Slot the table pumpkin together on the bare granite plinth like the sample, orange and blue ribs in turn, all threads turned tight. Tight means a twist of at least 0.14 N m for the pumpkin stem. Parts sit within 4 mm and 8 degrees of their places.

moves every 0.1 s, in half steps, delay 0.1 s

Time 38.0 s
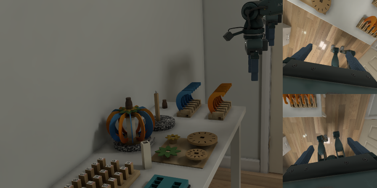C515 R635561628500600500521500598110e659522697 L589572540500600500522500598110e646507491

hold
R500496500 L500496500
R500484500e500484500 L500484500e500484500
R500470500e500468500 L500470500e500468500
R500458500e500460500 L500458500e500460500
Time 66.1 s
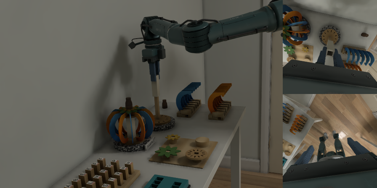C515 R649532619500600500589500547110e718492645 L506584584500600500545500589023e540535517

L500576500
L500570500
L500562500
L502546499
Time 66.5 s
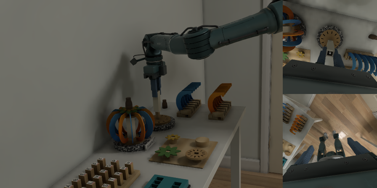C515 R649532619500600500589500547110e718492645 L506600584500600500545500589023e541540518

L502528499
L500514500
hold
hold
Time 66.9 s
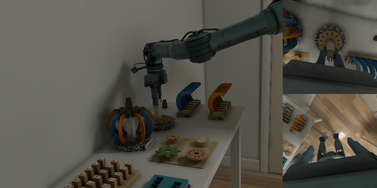C515 R649532619500600500589500547110e718492645 L506605584500600500545500589023e541542519

hold
L502502499500500500518
hold
hold
hold
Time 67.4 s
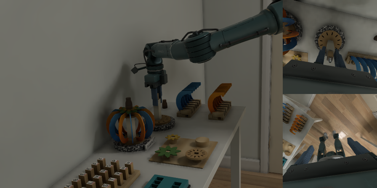C515 R649532619500600499589500547110e718492645 L506606584500600500545500589037e541542518

hold
hold
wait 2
L497468499
L498434497
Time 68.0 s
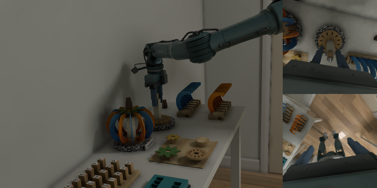C515 R649532619500600500589500547110e718492645 L506605584500600500545500589041e541541518

L504418484500498500500
L511422464500498500540
L519448436500498500540
L525482414499496498540
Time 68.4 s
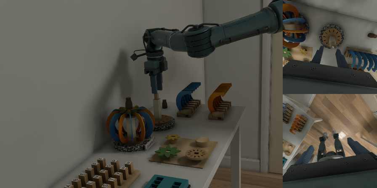C515 R649532619500600499589500547110e718492645 L507588578499600501544500590049e540534507

L527508406499496498500
L529522405499496498500
L529528405499496498500
L527526406500496500500
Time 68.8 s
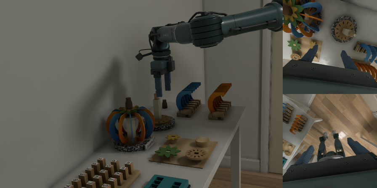C515 R649532619500600499589500547110e718492645 L514590558500600500541500591084e545521488

L527526406500496500500e531434441
L529526405501496497500e535440445
L527524406501496497500
L527524406500494500500
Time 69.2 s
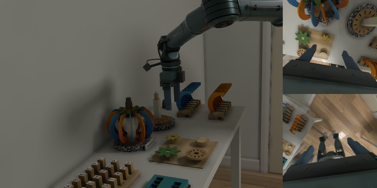C515 R649532619500600499589500547110e718492645 L521596537500600501538499592085e553507476

L529526405
L529526405499496498500
L527524406499496498500
L526526409500496500500
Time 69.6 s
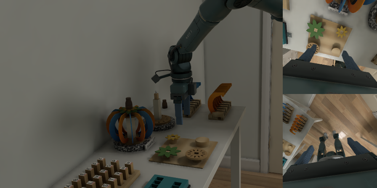C515 R649532619500600499589500546110e718492645 L527602516500600500535500594085e560496470

L525532414498496501500
L521540428
L514548455
L506548483
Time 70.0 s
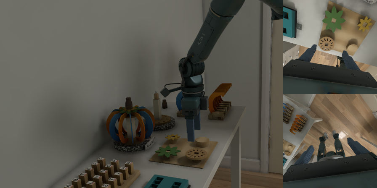C515 R649532619500600499589500547110e718492645 L532610499500600500533500594085e562494469

L501530497
L500510500500498500500e500510496
Le503506494
hold
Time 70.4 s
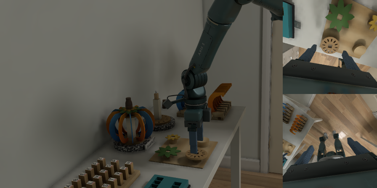C515 R649532619500600499589500546110e718492645 L533615498500600500532500595085e561497469

hold
hold
hold
L497520502
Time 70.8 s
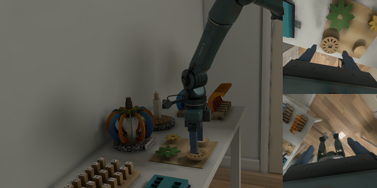C515 R649532619500600500589500547110e718492645 L533615498500600500532500595085e561497469

L495540503
L497542502
L498534501
L500520500
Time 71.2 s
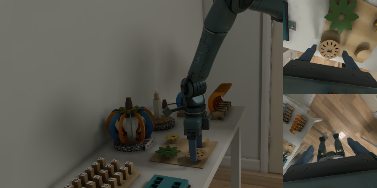C515 R649532619500600500589500547110e718492645 L532624499500600500532500595085e556503472

hold
hold
L499498498501500502478
hold
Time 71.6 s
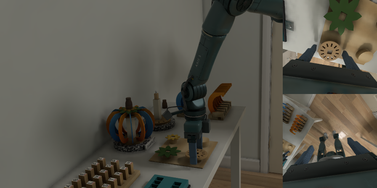C515 R649532619500600500589500547110e718492645 L532624498499600500532500595083e556503473

L500500500
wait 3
L500500500500500500495
hold
hold
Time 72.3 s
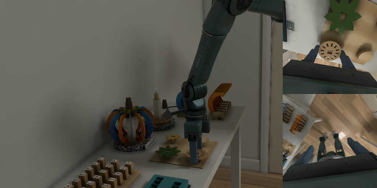C515 R649532619500600500589500547110e718492645 L532624498499600500532500595067e556503473

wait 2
L499466505
L495432512
L490420531499502498500
L485424555499504498500
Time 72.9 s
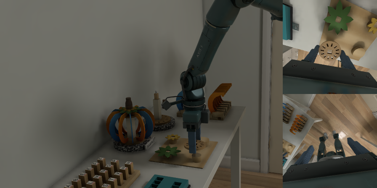C515 R649532619500600500589500547110e718492645 L531612502499600500533500594067e561497470

L479442576500504500500
L474462591500504500500
L471474598502504499500
L470478600502504499500
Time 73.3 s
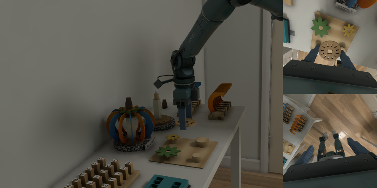C515 R649532619500600500589500547110e718492645 L525602520500600500536500593067e557500472

L472480599500504500500
L472480599500504500500
L472478599501504502500
L472478599501504502500
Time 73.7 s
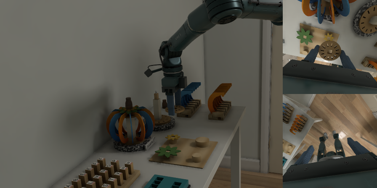C515 R649532619500600500589500547110e718492645 L518597542500600500539500592067e549513481

L472478599500504500500
L472480599500506500500
L472478599501506502500
L472478597501504502500
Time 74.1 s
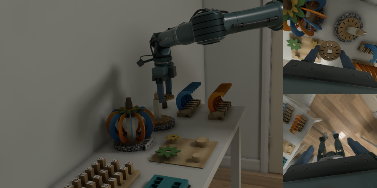C515 R649532619500600500589500547110e718492645 L512592564500600500542500591067e542528496

L473478594501504502500e486544593
L475482588e491528593
L481500564500502500500
L490518535500502500500
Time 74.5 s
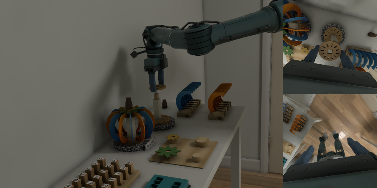C515 R649532619500600500589500546110e718492645 L506589582501600500544499590067e540535515

L496518514501502502500
hold
L500500500
hold
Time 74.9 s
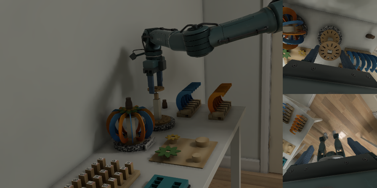C515 R649532619500600500589500547110e718492645 L505591584500600501545499589067e540537517

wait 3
L500510500
L500520500500498500500
L500522500
L499518498
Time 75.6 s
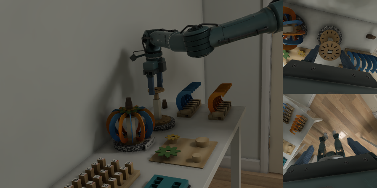C515 R649532619500600500589500547110e718492645 L505594584500600501544499590067e540538517

L500514500
L500514500
hold
hold
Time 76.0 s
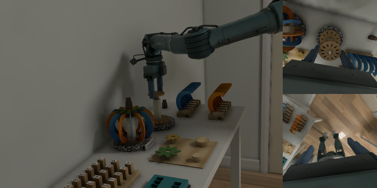C515 R649532619500600500589500547110e718492645 L505597584500600501544499590067e541539518

L500500500
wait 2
L500510500
L500520500
L500520500
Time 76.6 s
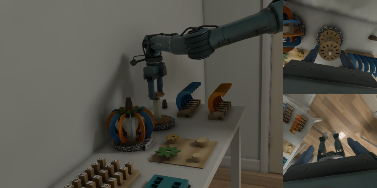C515 R649532619500600500589500547110e718492645 L505599584500600501544499590067e541539518

L500514500
L500508500
hold
hold
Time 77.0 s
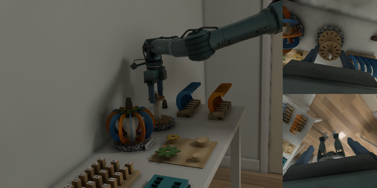C515 R649532619500600500589500547110e718492645 L505601584500600501544500590067e541540518

L500502500500500500513
hold
hold
hold
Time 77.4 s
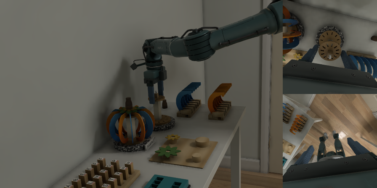C515 R649532619500600500589500547110e718492645 L505602584500600501544500590080e541540518

hold
hold
L500468500
L502434503
L513416511502500503500
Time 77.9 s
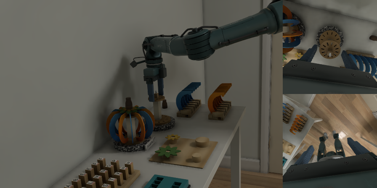C515 R649532619500600500589500547110e718492645 L506595584500600501544499590080e540538518

L528420521503500505460
L549446537503498510460
L567476552505498513460e499496514
L577502557508498514460
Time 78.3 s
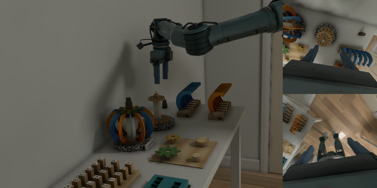C515 R649532619500600500589500547110e718492645 L516583592492600503543500590062e540535519

L574518557508498514460
L569536552507498512460
L558544545506498510500
L538550526504498507500
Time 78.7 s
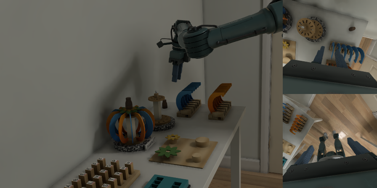C515 R649532619500600500589500547110e718492645 L530589604482598508542500591026e541540525

L518550511
L505530501
L500510500
hold
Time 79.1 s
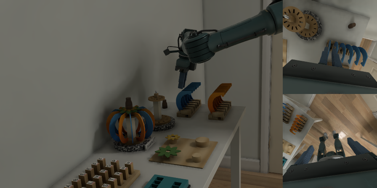C515 R649532619500600500589500547110e718492645 L532596606481598509541500591013e542543526

hold
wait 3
L499516498
L499534498
L500540500
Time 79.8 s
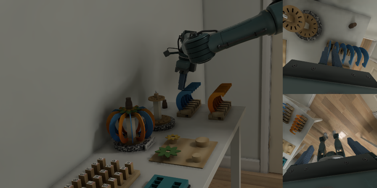C515 R649532619500600500589500547110e718492645 L532600605481598509541500591013e543545526

L500532500
L500518500
hold
L501500502
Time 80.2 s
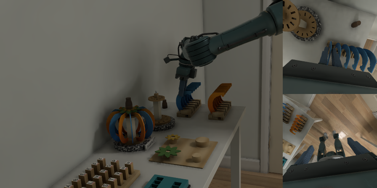C515 R649532619500600500589500547110e718492645 L532604605481598509541500591013e543546526

L501500502501500502487
L500500500
hold
hold
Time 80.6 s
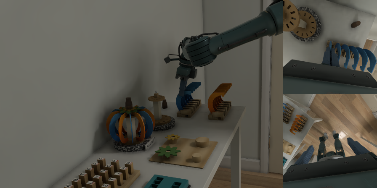C515 R649532619500600500589500547110e718492645 L532604605480598509541500591003e543546526

hold
hold
L500464500
L495428499
L479408496
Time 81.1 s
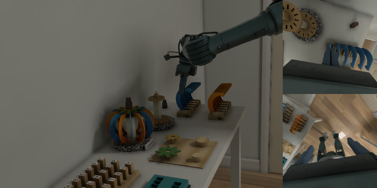C515 R649532619500600499589500547110e718492645 L532596605480597509541500591002e542544525

L462408490e487458494
L439422482500502500500
L417440476501502502500
L406456473499502503500
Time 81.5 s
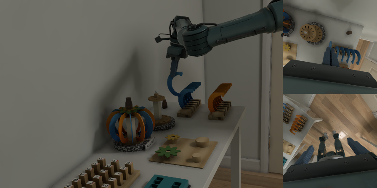C515 R649532619500600499589500547110e718492645 L519579601480597510542500591002e540536522

L401462472500502504500
L401466472502502503500
L401466472502502503500
L417472476502502503500
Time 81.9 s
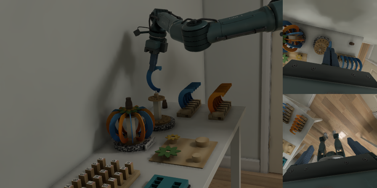C515 R649532619500600500589500547110e718492645 L497571594478597511544500590002e539532521

L439480482
L467488491499502503500
L490496499
hold
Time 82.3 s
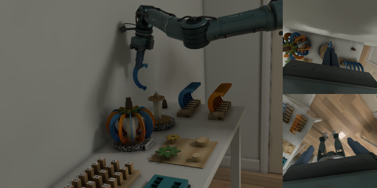C515 R649532619500600500589500547110e718492645 L489568592477597512545500589002e539531522

hold
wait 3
L502526499
L503554498
L503574498
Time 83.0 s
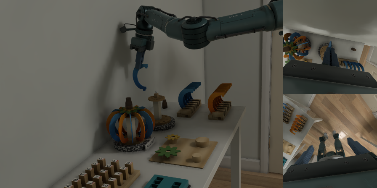C515 R649532619500600500589500547110e718492645 L490572592477597511545500589002e539533521

L504582500e504520491
L510584497e503518489
L512576493
L510560494
